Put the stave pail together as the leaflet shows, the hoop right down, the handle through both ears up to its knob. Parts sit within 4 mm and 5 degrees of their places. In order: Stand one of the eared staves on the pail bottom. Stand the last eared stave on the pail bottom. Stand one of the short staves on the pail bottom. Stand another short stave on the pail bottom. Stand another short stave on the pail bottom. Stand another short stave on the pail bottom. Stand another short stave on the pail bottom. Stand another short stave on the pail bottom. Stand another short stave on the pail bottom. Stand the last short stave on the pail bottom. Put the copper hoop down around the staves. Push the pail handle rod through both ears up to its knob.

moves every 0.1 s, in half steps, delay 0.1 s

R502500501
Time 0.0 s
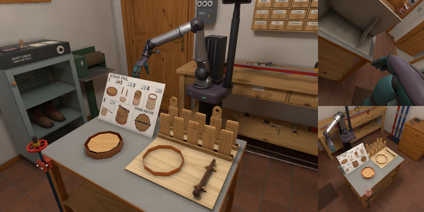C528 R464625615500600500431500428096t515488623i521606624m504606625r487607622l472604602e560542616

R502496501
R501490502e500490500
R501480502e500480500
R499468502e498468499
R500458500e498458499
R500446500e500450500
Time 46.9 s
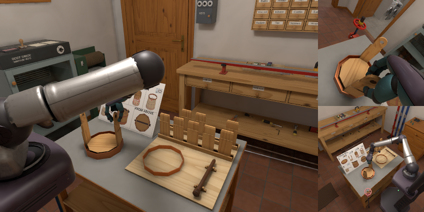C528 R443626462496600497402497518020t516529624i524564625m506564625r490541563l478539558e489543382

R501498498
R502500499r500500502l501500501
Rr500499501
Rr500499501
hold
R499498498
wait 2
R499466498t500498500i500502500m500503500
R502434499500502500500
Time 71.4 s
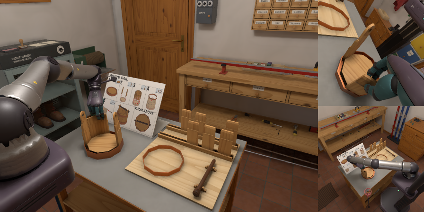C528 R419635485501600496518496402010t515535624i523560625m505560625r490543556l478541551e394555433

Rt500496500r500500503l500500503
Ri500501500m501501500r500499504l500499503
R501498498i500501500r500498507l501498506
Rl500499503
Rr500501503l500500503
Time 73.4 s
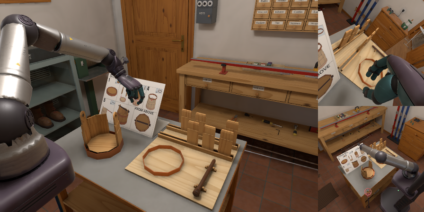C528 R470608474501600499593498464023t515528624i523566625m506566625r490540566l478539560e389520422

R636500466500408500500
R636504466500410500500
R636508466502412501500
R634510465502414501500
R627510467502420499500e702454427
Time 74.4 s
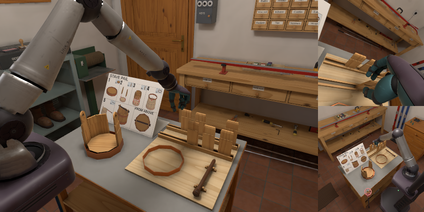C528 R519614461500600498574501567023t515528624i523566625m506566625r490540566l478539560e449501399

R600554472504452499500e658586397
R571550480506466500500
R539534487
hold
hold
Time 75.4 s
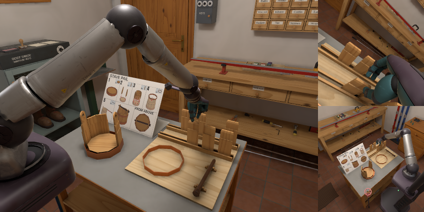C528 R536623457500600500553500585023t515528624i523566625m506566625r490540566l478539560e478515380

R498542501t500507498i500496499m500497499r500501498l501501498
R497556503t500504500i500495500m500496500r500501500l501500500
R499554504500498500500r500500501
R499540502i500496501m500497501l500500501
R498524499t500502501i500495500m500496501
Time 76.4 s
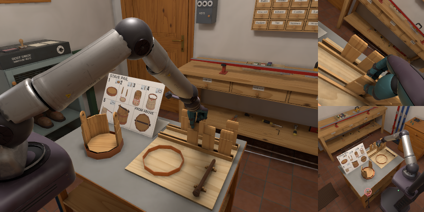C528 R536634457500600500553500585007t515535625i524557626m506557626r490540566l479539560e482523382

Rt502517493i498492497m499492496r500500497l501500497
R498494499t502518493i499491497m499492496r500500497
R498470499500498500500t502518493i499489496m500491496r500500497l501501497
R492440500500494500500r500500497
R469416507500474500500r500500497l500500498
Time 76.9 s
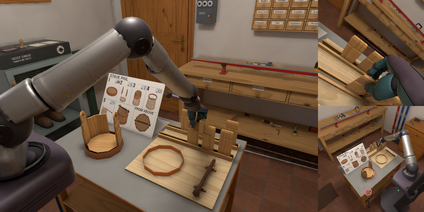C528 R535632458500600500552500585004t515537624i524555625m506556625r490540561l479540555e482522382

R440406518500450500500r500501497l500500498
R415416525500430500500
R404430527500418500500t502517493i497491496m499492496r500501498l500501498
R398448526502412501500
R401460524502410501500t502517494i498492497r499501498
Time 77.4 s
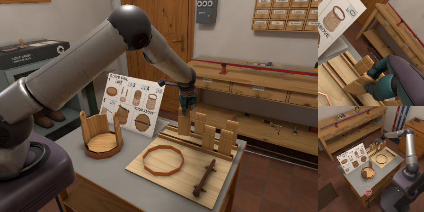C528 R523617462501600499517500599004t515537624i523555625m506556625r490541558l479541552e482516373

R401470522502410501500t502518493i498491496l500501499
R404478521501410502500i498490496r500501499
R407484518501410502500t502519493r500502499
R409490516501410502500
R412494515501410502500
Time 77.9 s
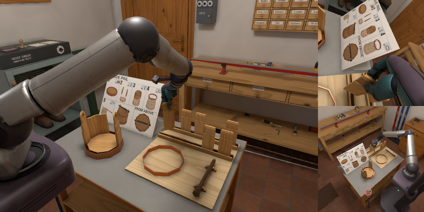C528 R504612467500600500457500590004t515537624i523556625m506556625r490543556l478542551e486522369

R412496515499410502500
R412498513499410502500
R414500514499410502500
R414502514499412502500
R414506514500412500500
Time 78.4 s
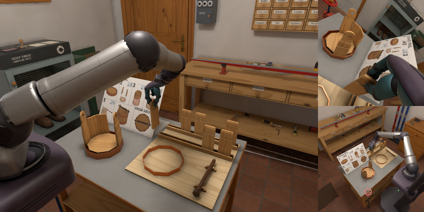C528 R487611470499600500412499548004t515537624i523556625m506556625r490543556l478542551e486530380

R412508513500412500500
R412510513499410502500
R412512513499410502500
R411514513499410502500
R409516512499412502500
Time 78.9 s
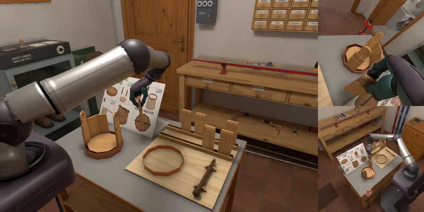C528 R470613474499600500401499489004t515537624i523556625m506556625r490543556l478542551e479537396

R404518513498412499500
R402522514498412499500
R397524517498412499500
R392530520500414500500
R391536521500418500500
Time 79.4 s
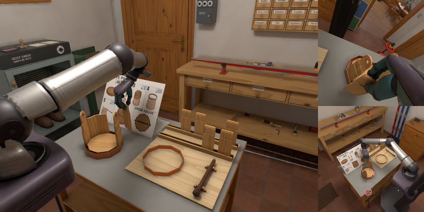C528 R451618477499600499425498434004t515537624i523556625m506556625r490543556l478542551e465543413

R402540521500430500500
R421542518498446499500
R448530512498468499500
R474516505500484500500
hold
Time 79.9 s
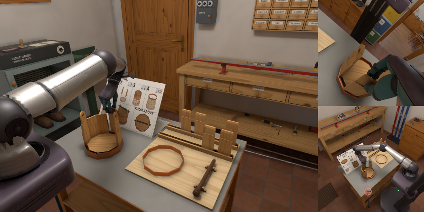C528 R434625482499600497457497410004t515537624i523556625m506556625r490543556l478542551e448549425

hold
hold
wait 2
R502498494
R504498495
hold
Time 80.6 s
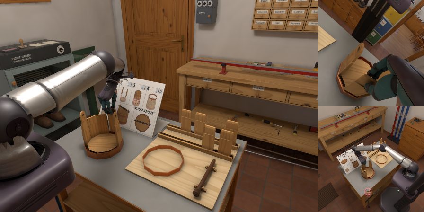C528 R434626482499600498458498409004t515537624i523556625m506556625r490543556l478542551e447550426

hold
Rt501518493
hold
hold
R499500498498500501500
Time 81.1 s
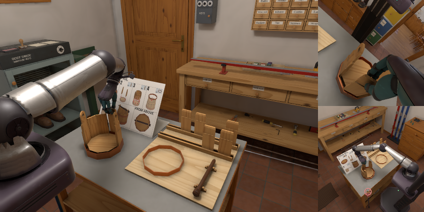C528 R434626482499600498458498409004t515537624i523556625m506556625r490543556l478542551e447550426

R497502497496500501500
R492506498493500502500
R490508499491500502500
R492510500493500502500
R494512500
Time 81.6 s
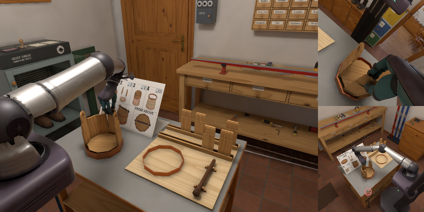C528 R433627482498600494458494410004t515537624i523556625m506556625r490543556l478542551e445553427

R495508503
R494504505502500501500
R494502507504500499500
R496500507507500498500
R498500506507500496500
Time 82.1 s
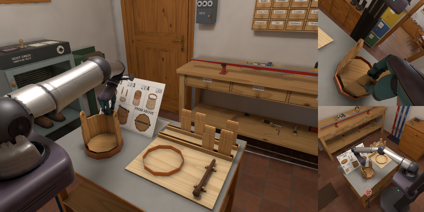C528 R432629483498600493458493410004t515537624i523556625m506556625r490543556l478542551e442556428

R501498504507500496500
R502502501
R502506499505500497500
R501510496
R500512494502500501500
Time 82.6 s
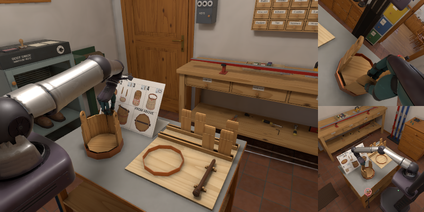C528 R432629485500600497458497409004t515537624i523556625m506556625r490543556l478542551e442555428

R500512494
R498512491499500502500
R498512491498500501500
R498514491
R500514494
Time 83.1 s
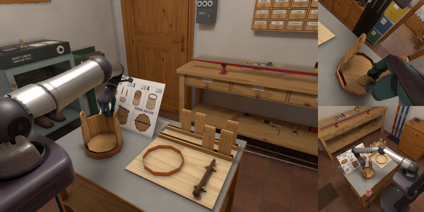C528 R432632484500600497458497409004t515537624i523556625m506556625r490543556l478542551e443555428

R499514496
R499512496
R499512496
R500510494
hold
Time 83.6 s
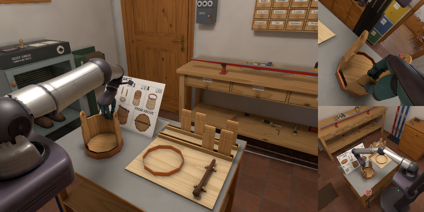C528 R431635484499600497458497409004t515537624i523556625m506556625r490543556l478542551e442558428

hold
R501500496
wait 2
Rt502516494i499492497m500493497
R501498496t501507498i500496499m500497499
R501496496t500499500i500501500m500501500
Rt500497500i499503500m500503500
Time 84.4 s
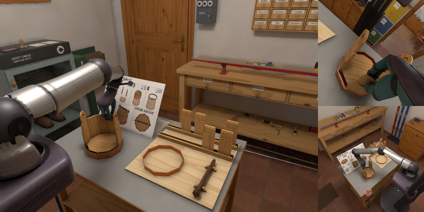C528 R431636483499600497458497409005t515536624i523556625m506556625r490543556l478542551e442558428

R501496496t500496500i500505500m500505500
Rt500495500i500506500m500506500r500498504l501498502
Rl501497503
Rr500498507l500498505
Ri501501500l500499504
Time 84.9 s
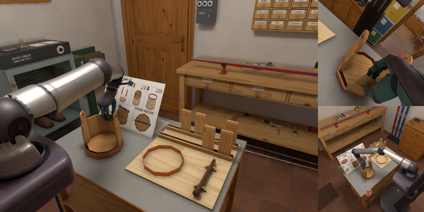C528 R431635483499600497458497409018t515530624i523563625m506563625r490541559l479539554e442558428

Rr500500504
Rr500500502l501500502
R501494496r500500502
R501472496l500500502
R501442496r500500501
R501404498
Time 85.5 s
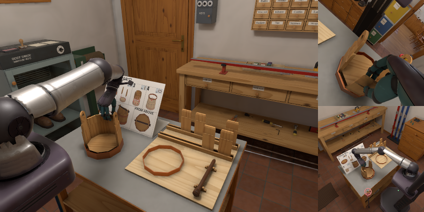C528 R431634483499600497458497409018t515530624i524564625m506564625r490541565l479539558e443557428

R499380496e511438491
R499374496e509440490
R499386496
R501420496
hold
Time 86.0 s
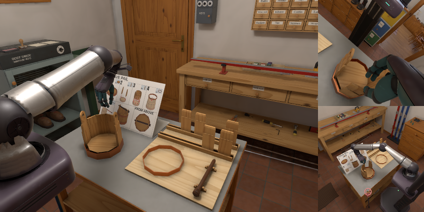C528 R431614483499600497458497409019t515530624i524564625m506564625r490541566l478539559e445545426

hold
hold
hold
hold
B500496500
